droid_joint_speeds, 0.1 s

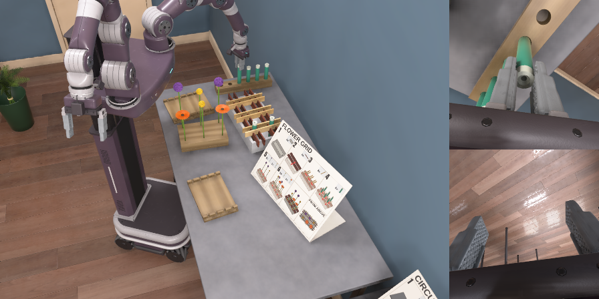R joints 82 -18 15 121 0 41 0, 103 -496 575, 5 -35 -94, 99 14 0, 94. L joints 54 65 28 58 1 29 0, 334 562 150, 1 0 -100, -81 58 -1, 21. Torso joints 889. Base. Camera 737 -1248 1442, -18 67 -72, 97 26 0

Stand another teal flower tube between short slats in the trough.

[-0.01, -0.01, 0.00, 0.00, -0.01, 0.00, 0.01, 0.00, -0.28, -0.63, 0.10, 0.48, -0.09, 0.10, 0.02, 0.89, -0.001, 0.000, 0.000, 0.00]
